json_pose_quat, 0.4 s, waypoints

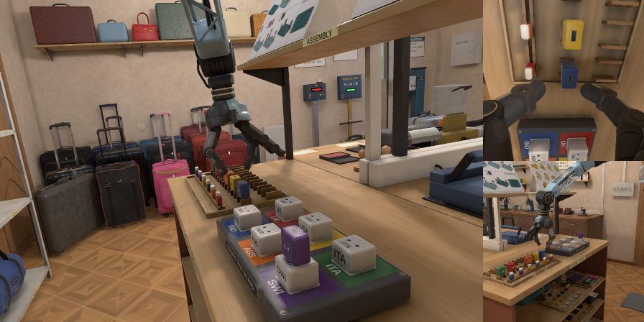R 707 -120 120, 6 -3 -100, 94 -33 7, 45, tips 0 -36 176, 30 124 157, 0 33 178, -30 125 157. Camera 247 -771 304, 58 78 -21, 79 -61 -9
{"arm": {"position": [0.707, -0.120, 0.120], "rotation": [0.030, 0.816, 0.577, 0.017], "gripper": 0.045, "thumb": [0.000, -0.036, 0.176], "index": [0.030, 0.124, 0.157], "middle": [0.000, 0.033, 0.178], "ring": [-0.030, 0.125, 0.157]}}

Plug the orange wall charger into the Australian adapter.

{"arm": {"position": [0.763, -0.001, 0.100], "rotation": [0.029, 0.816, 0.577, 0.017], "index": [0.030, 0.123, 0.158]}}
